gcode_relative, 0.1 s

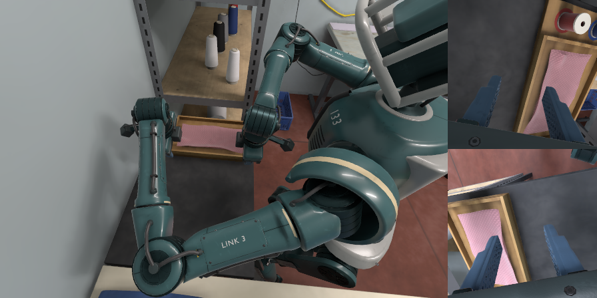R 287 100 165, 19 -28 -94, -52 79 -34, 50. L 488 229 166, 20 -28 -94, 51 -79 35, 50. Base. Camera 107 496 686, 36 -53 -77, -79 -61 4

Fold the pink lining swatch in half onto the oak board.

M2
